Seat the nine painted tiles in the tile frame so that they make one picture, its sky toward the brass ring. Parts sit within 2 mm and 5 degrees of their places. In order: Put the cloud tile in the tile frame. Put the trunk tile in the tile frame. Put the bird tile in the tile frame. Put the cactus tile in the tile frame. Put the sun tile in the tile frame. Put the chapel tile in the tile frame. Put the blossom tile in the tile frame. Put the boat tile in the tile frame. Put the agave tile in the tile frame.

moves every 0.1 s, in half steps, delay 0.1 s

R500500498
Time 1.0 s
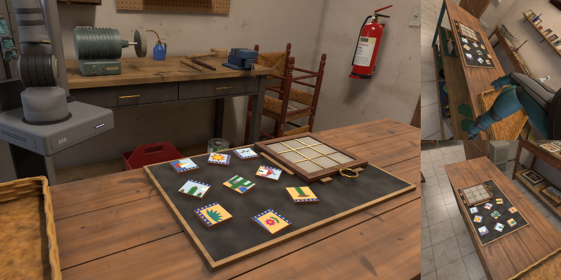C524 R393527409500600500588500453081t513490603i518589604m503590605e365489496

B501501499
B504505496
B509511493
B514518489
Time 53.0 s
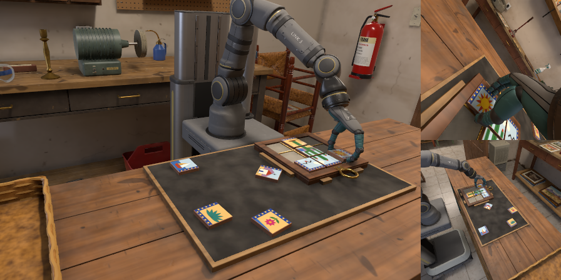C524 R587581421489599494547500412051t512506604i517569605m503570605e529502498

R500486498500500498500t501496500i501508500m500506500
R496476497503502496500t501497500
R485472493503508496500i501503500
R466472487503516496500
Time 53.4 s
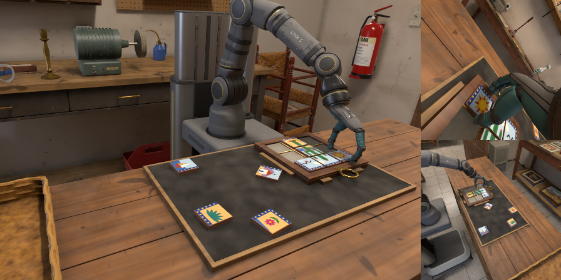C524 R587579421490599495547500412061t512503604i518576605m503575605e528502499

R439482478501530496500
R412490471501542494500
R386496460501556494500
R368498454502564492500
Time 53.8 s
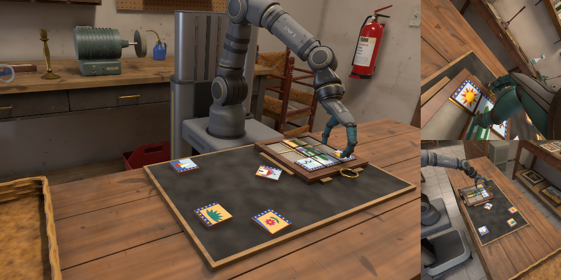C524 R576576418492600497530500405061t513502604i518576605m503576605e525501502

R358500452502570492500
R356502452502570492500
R370504457499566494500
R385508462499558496500
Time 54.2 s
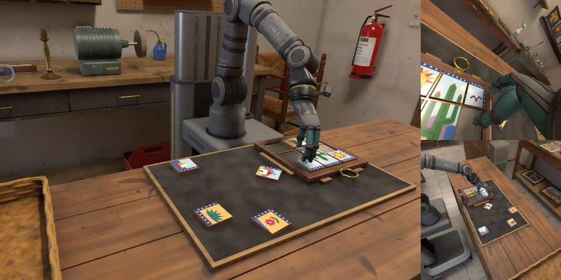C524 R553576410497600500490500400061t513502604i518576605m503576605e523501502

R410514470498544498500
R431520477498534498500
R456520483498522498500
R471516490500514498500
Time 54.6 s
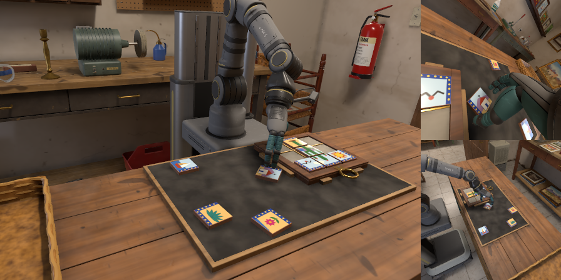C524 R538579405500600500465500406061t513502604i518576605m503576605e523501499

R485510495500506500500
R493506497500504500500
R498502498
hold
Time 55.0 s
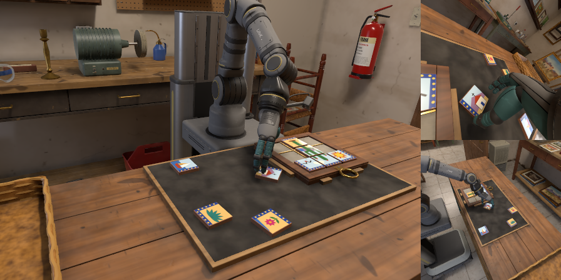C524 R535581404500600500460500408061t513502604i518576605m503576605e523502498

hold
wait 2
R500510500
R500520502
R498528502
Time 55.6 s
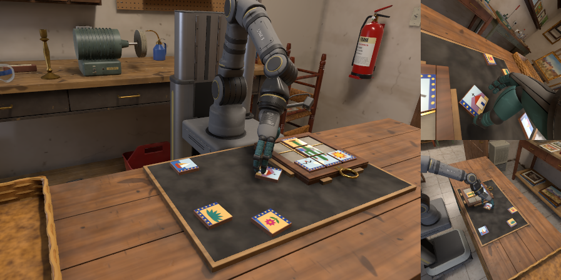C524 R535581404500600500460500408061t513502604i518576605m503576605e524502498

R498528502
R498522500500498500500
R500514500
hold
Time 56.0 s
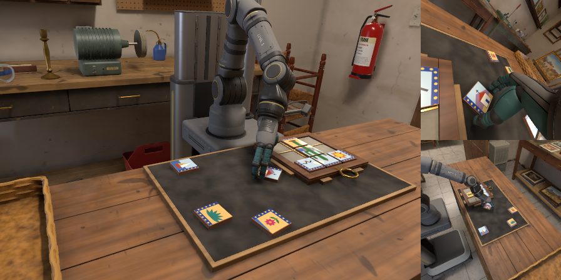C524 R535586404500600500461500408061t513502604i518576605m503576605e524502496

hold
hold
R500500498t500504500i500498500m501497500
R500502498t500506500i500496500m501495500
Rt500506500i500496500m500495500
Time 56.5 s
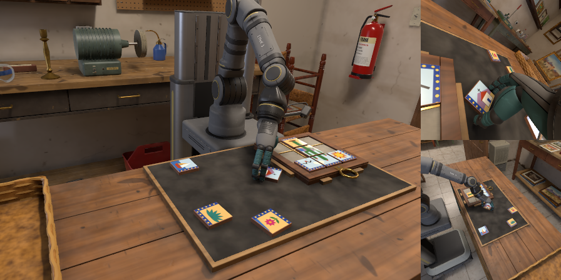C524 R535586404500600500461500408056t513505604i518574605m504574605e524502496

Rt500505500i500495500m500495500
Rt500504500i500495500m500495500
Rt500502500i500499500m500499500
Rt500506500i500497500m500499500
R500498500t501510500i500495500m500497500
R500488500t501511499i500494499
R500472500500502500500t501511499i500492499m500495499
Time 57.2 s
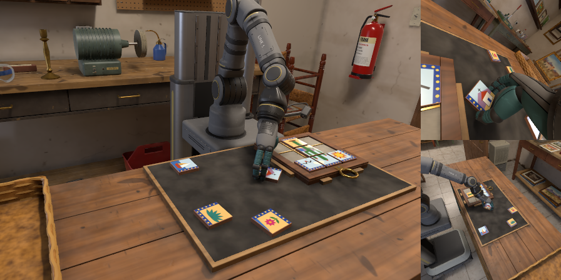C524 R535586404500600500461500408048t513510605i518571605m504571605e524502496

R511454508502506502500m500495499
R527442519501512504500t500511499
R552442536502522509500
R576452551504532513500
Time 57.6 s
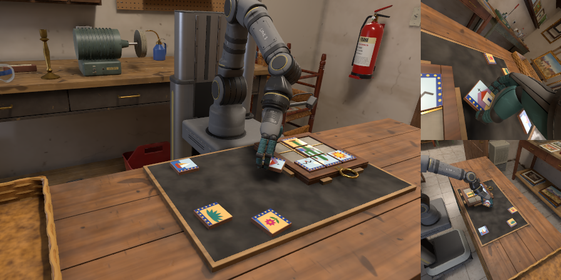C524 R539577407498600500455499411048t513510605i518570605m504570605e523501500

R599470566507542516500
R615486577509550518500
R622496585511554518500
R624500585511554518500
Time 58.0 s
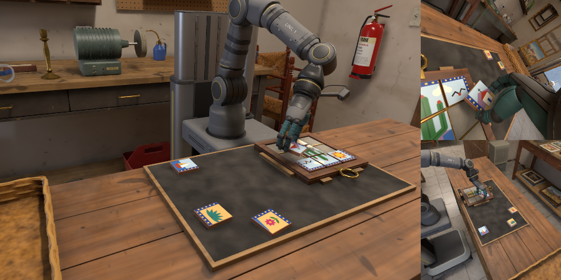C524 R557574420489599506433498426048t513510605i518570605m504570605e530503496

R613504579513548517500
R599508570511542514500
R577512554510534510500
R558514540509526508500
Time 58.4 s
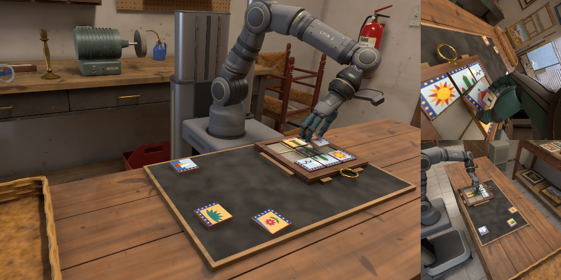C524 R574574433484597516417495445048t513510605i518570605m504570605e542508487

R538514526506518503500
R521512516504512503500
R511506508
R506504503502502500500
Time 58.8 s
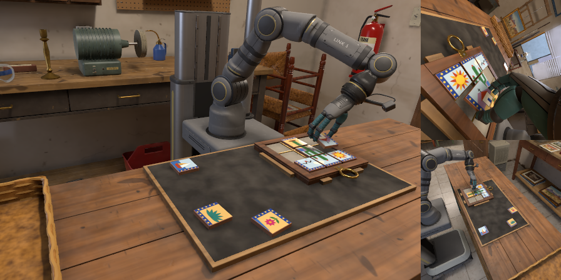C524 R579577436483597520412494452048t513510605i518570605m504570605e546511484

hold
hold
hold
R498508498504502501500
R498514498506502501500
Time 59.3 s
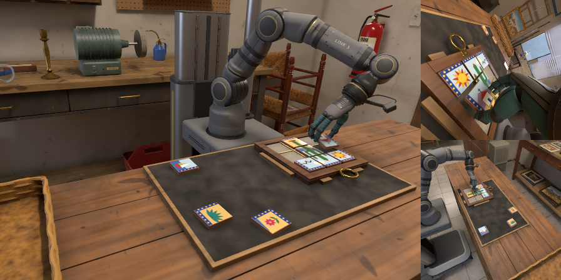C524 R580577437483596520412495452048t513510605i518570605m504570605e547511484

R498518498506502501500
R498516498
R502510500
R504506501
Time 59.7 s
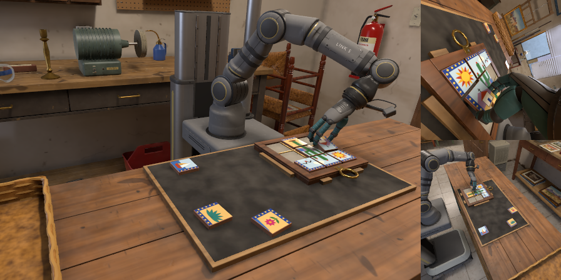C524 R580580436483596523412495453048t513510605i518570605m504570605e548513483

R504502501503500496500
R500502498503500493500
R499500494
R500500492
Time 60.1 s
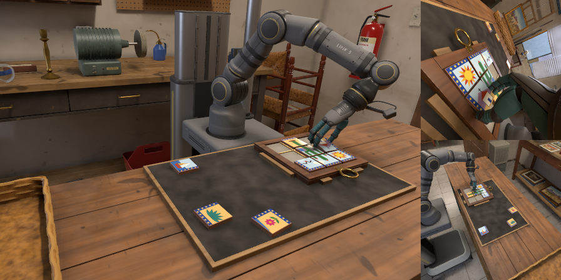C524 R580580437485596525412498453048t513510605i518570605m504570605e547512483

hold
hold
hold
R500500498504500501500t501506500i500496500m500498500
Rt501500500i501500500m501500500
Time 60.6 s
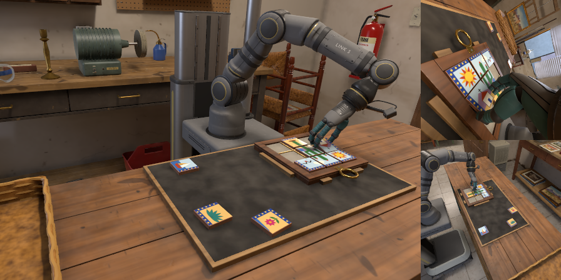C524 R580580436486596525412499453048t512510605i518570605m503571605e548513482

R501500496504500501500t500499500i500501500m500501500
Rt500499500i500502500m500502500
R498498498t500498500i500502500m500502500
R498494500t500497500i500503500m500503500
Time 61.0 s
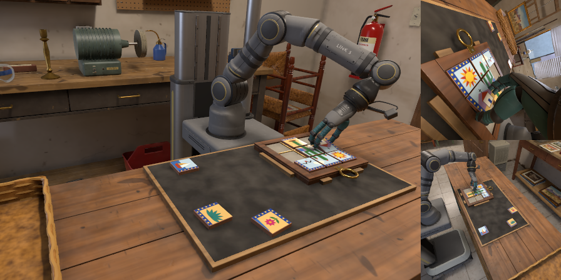C524 R581580436485595527412499453052t512508605i518572605m503573605e548513482

R498486500498500500500t500494500i500505500m500504500
R496478497496500499500t501495500i500503500m500503500
R489476486496500497500t501497500m500501500
R478480467496498497500
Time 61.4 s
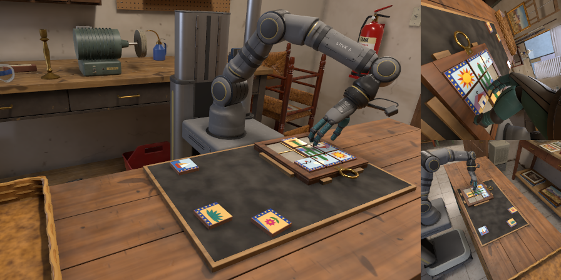C524 R580577435486596525412499453060t512503605i518576605m503576605e547512482

R461488438494496497500
R446494412491494496500
R428498386489494494500
R415500368487492491500
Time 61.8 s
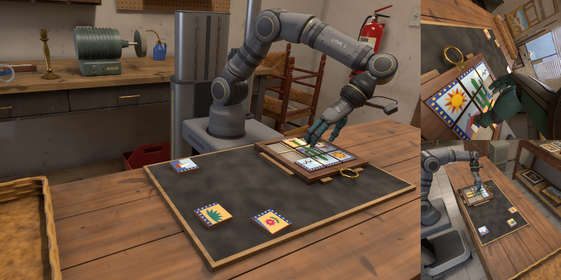C524 R572576422487597521413499451060t513503605i518576605m503576605e544512480

R410500356485492491500
R408500354485490491500
R406500354485492491500
R406498354485490491500
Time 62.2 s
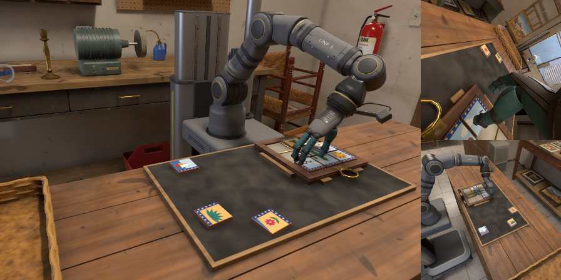C524 R557576398492599513415500447060t513503605i518576605m503576605e541515473

R406498354485490491500
R408500354485490491500
R415504368485492491500
R427510384487494491500
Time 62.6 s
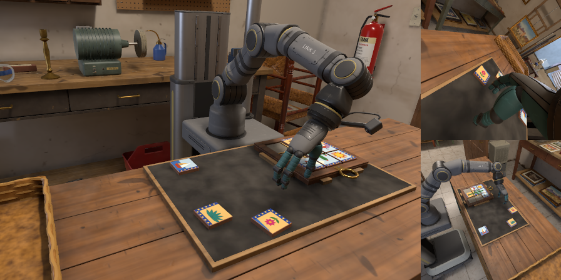C524 R542576373496600506418500443060t513503605i518576605m503576605e537523461

R442516409489494494500
R456520431
R472520454494496497500
R483516470
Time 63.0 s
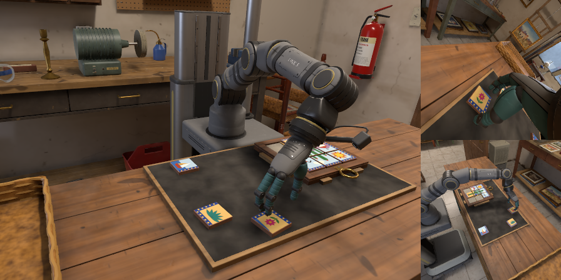C524 R533579360499600501420500441060t513503605i518576605m503576605e534533453

R491510484
hold
R499502496498500500500
hold
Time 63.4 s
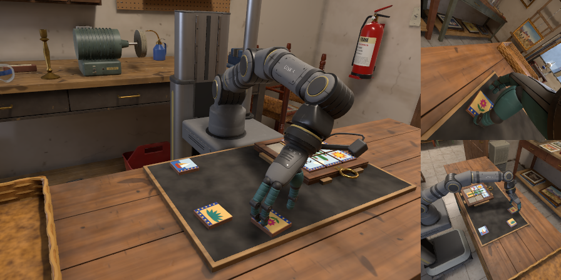C524 R532580358500600500420500440060t513503605i518576605m503576605e534535452

hold
hold
hold
R498508502
R497518504
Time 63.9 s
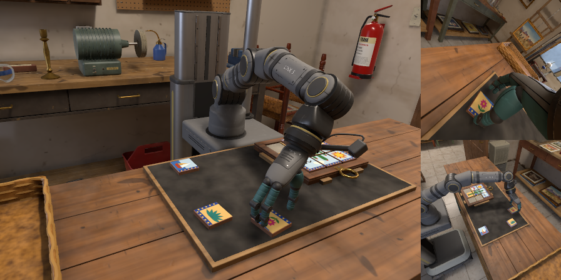C524 R532581358500600500420500440060t513503605i518576605m503576605e534535452

R497526504
R500526502
R500522502
R500514502
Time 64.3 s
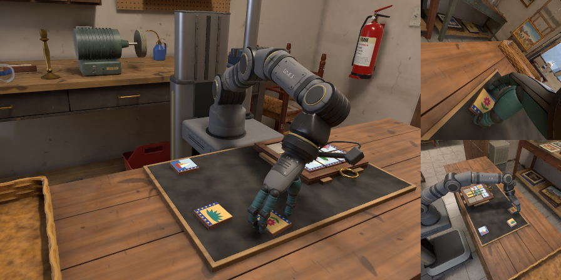C524 R532585358500600500420500440060t513503605i518576605m503576605e534535452

hold
R500502500
hold
hold
hold
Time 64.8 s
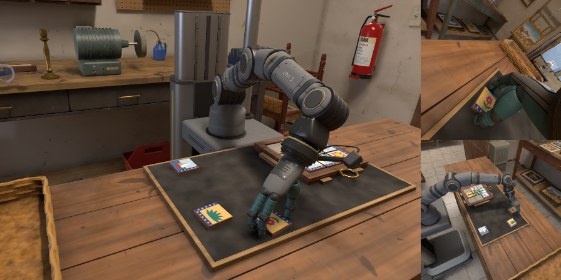C524 R532586358500600500420500440060t513503605i518576605m503576605e534534452

Rt500502500i500496500m500497500
R500500498t500504500i500494500m500495500
Rt500504500i500494500m500495500
Rt500504500i500495500m500495500
Rt500504500m500496500
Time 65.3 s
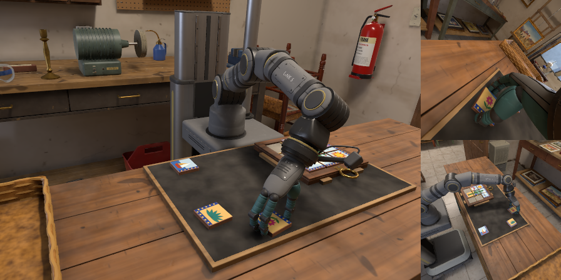C524 R532586358500600500420500440052t513506605i518570605m503571605e534535452

Rt500499500i500499500m500499500
Rt500504500i500497500
R500498500t500508500i500494500m500499500
R500486502t501511500i500493500m500497500
R499472504t501510499
R502456519498492500500t501511499i499492499m500496499
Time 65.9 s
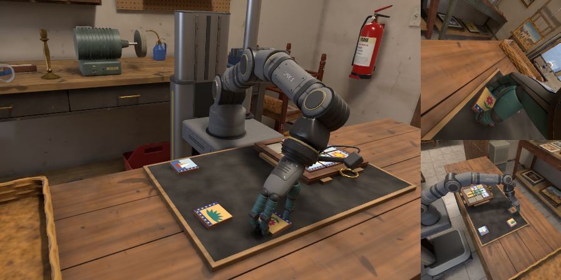C524 R532585358500600500420500440048t513508605i518568605m504569605e534534452

R509450538498480500500i499491499m500496499e483424548
R517448569496462499500
R524456598496446497500
R532470630495430495500
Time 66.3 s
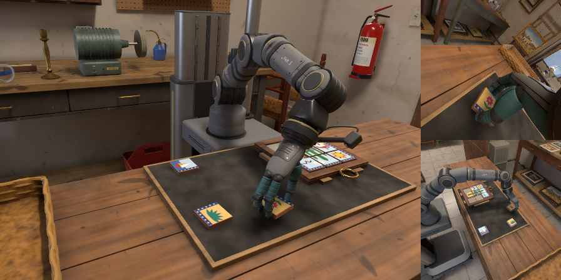C524 R534577365500600498429499430048t513508605i517568605m503569605e530518465

R539486656495420495500
R543496669495412495500
R544502675497408495500
R542502673499408494500
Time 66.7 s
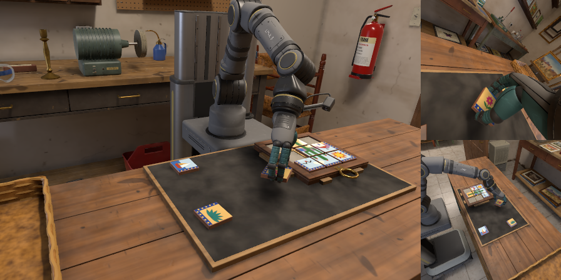C524 R541575391505600495469497405048t513508605i517568605m503569605e523502494

R539502668499410494500
R538502652500418492500
R534504633500426492500
R529510603502440492500
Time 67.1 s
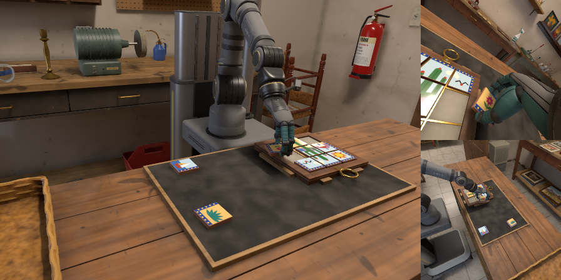C524 R548575419509600497519495402048t513508605i517568605m503569605e517501518

R523514580501454494500
R516514552503468494500
R510510532503480496500
R505506517502488498500
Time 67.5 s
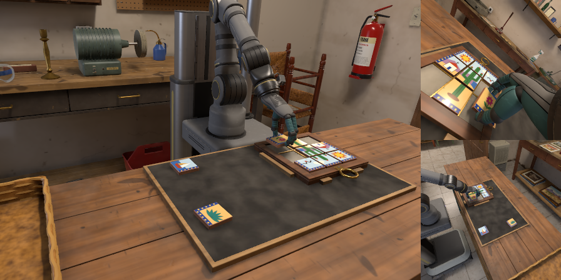C524 R551577433513599500544494410048t513508605i517568605m503569605e510503525

R502504509
hold
hold
hold
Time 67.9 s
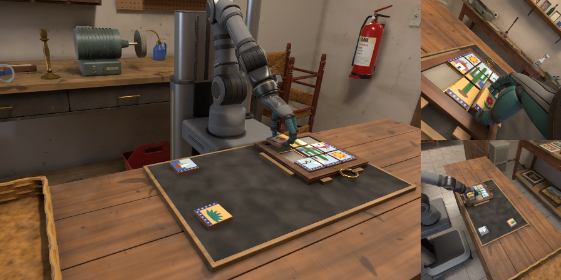C524 R552578435513599501547494412048t513508605i517568605m503569605e509504525

R501506496
R501514494
R501518496
R500516498
R498510502
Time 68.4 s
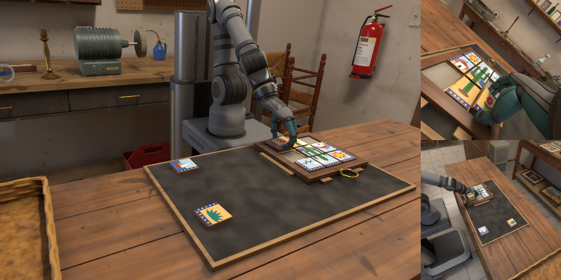C524 R552580434513599501547495412048t513508605i517568605m503569605e510503523

R497506504502498500500t499511499i500492499
R498502502506498503500
R498502498509500504500
R497502493509500504500
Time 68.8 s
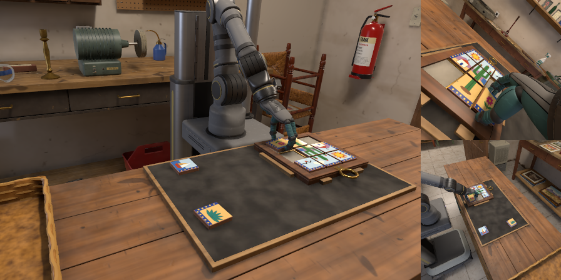C524 R552581435512599503548496412048t512508604i518568605m503569605e510503522

R495502493
hold
hold
hold
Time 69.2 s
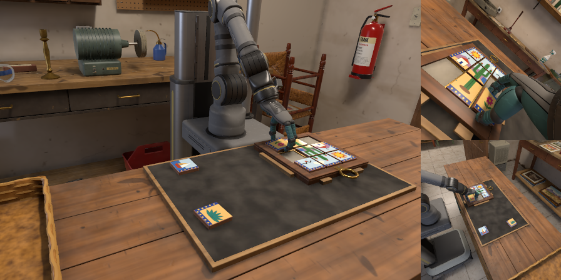C524 R551581434511599506548500412048t512508604i518568605m503569605e511503521

R498500498500500498500t501508500i500494500m500497500
R496500497503500496500t500503500i500498500m500499500
Rt500499500i500501500m500501500
R498498498t499499500i500501500m500502500
R500496498t499498500i500502500m500502500
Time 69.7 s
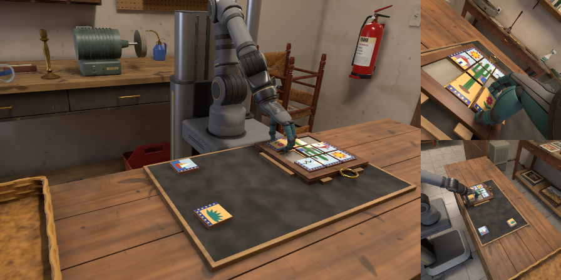C524 R551581434513599507548500412050t513507605i518569605m503570605e511502520

R500494498t499498500i500502500m500503500
R500486498498500502500t500495500i500506500m500505500
R496478497497500504500t500497500
R485474493
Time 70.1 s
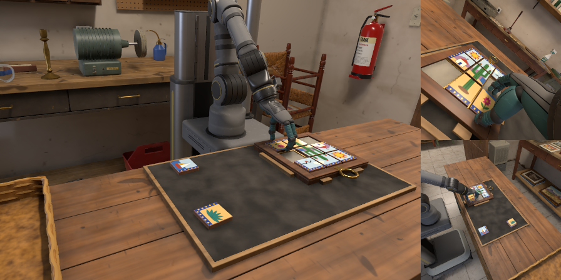C524 R551580434512599506548500412058t512504605i518574605m503574605e511503522

R468474486499500504500
R440484472499500504500
R414492461497500506500
R387498450497500506500
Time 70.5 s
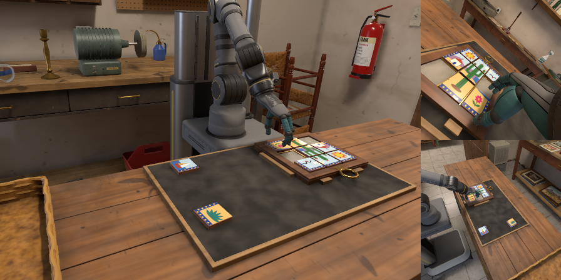C524 R544576431510599505548500412060t512503605i518576605m503575605e510503521

R371500443497498507500
R359500438497498507500
R356500436497498507500
R353500437497500507500
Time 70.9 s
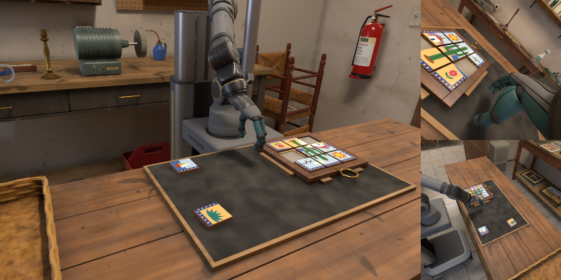C524 R523576422507600504549500413060t512503605i518576605m503575605e512501512

R357502438496500509500
R371506443494498509500
R385510449
R410516460497498506500
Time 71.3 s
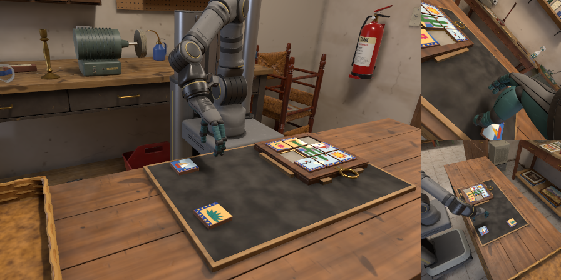C524 R499576411503600502549500413060t512503605i518576605m503575605e519503492

R432520471497500504500
R457520480497500504500
R474516487
R487510493
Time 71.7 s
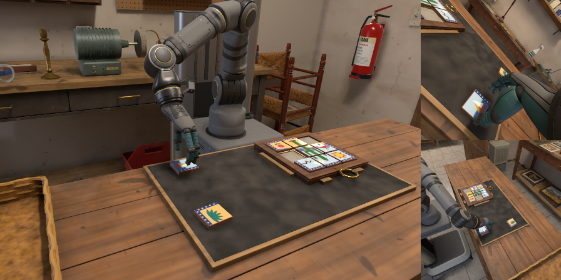C524 R487580407501600500550500413060t512503605i518576605m503575605e520506482

R493504497
hold
hold
hold
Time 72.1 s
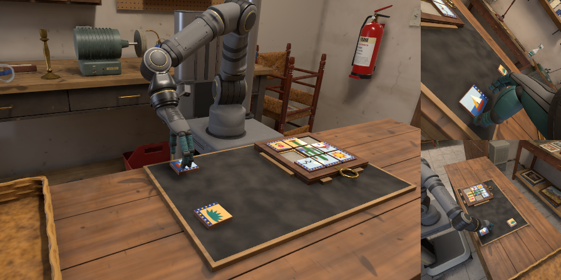C524 R486581406500600500550500413060t512503605i518576605m503575605e520507481

R500510498
R500520498
R500528498
R500528500
R500522500
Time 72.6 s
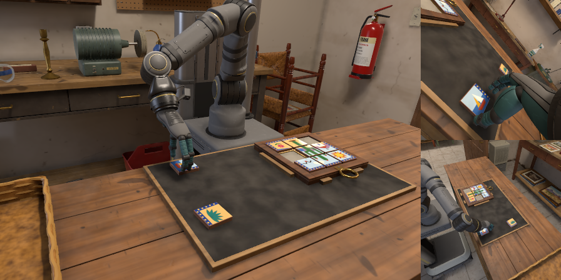C524 R486584406500600500550500413060t512503605i518576605m503575605e520507479

R500516500
hold
hold
hold
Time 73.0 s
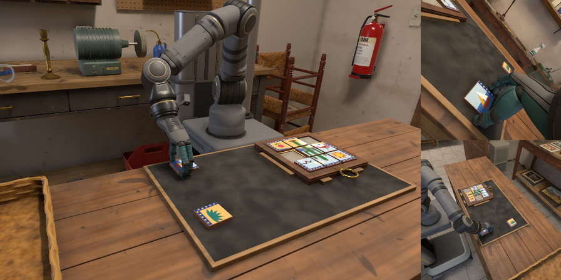C524 R486586406500600500550500413060t512503605i518576605m503576605e520508478

Rt500502500i500497500m500497500
R502500500t500504500i500495500m500495500
Ri500495500
Rt500504500i500495500m500495500
Rt500504500i500496500m500495500
Rt500504500
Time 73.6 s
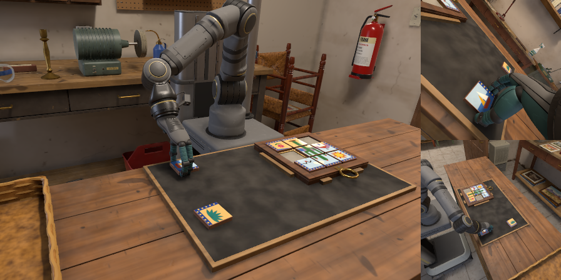C524 R486586406500600500550500413051t512507605i518570605m503571605e520508479

Rt501502500m500499500
R500498498t501506500i500496500
R498488498t501510499i500493499m500498499
R500474498502502502500t500511499
R514456503500510502500t500511499i499492499m500495499
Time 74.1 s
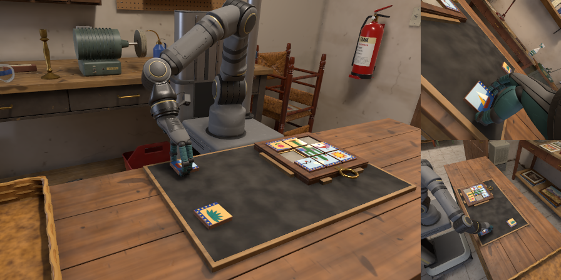C524 R486585406500600500550500413048t513508604i518569605m503570605e520507479

R533444508499522504500t500511499i499491499
R556446515501536506500
R573458520503548507500m500496500
R584472520500554508500
